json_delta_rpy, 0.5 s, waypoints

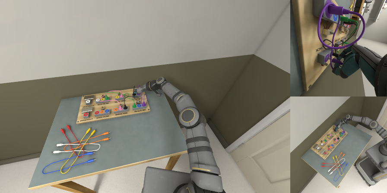R 650 319 65, 64 47 -61, -59 81 0, 2, tips 14 28 90, 16 47 92, 5 38 53. Base. Camera 20 171 654, 69 10 -71, 15 -99 0

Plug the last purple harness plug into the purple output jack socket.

{"arm": {"position": {"x": 0.4, "y": -0.6, "z": -7.0}, "rotation": {"roll": -0.6, "pitch": 0.3, "yaw": 0.3}, "grip": 0.00, "thumb": {"thumb_x": 1.0, "thumb_y": 5.7, "thumb_z": -2.2}, "index": {"index_x": 0.7, "index_y": -6.1, "index_z": -3.3}, "middle": {"middle_x": 0.0, "middle_y": -0.5, "middle_z": 0.3}}, "base": {"forward": -0.1, "left": 0.0, "turn_left": 0.0}}
